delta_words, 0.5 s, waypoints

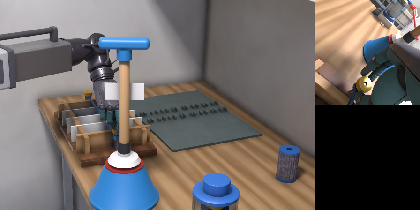R -95 591 1310, 2 100 0, 45 -1 -89, 28, tips 15 25 121, 24 69 123, 6 68 122, -7 29 64, -17 31 57. Base. Camera 683, 1 37 93, 100 -2 0

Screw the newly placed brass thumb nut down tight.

R up 1 away 2 ccw 8 open 5t500498501i500503500m501503501r499502511l499501513 B500500500
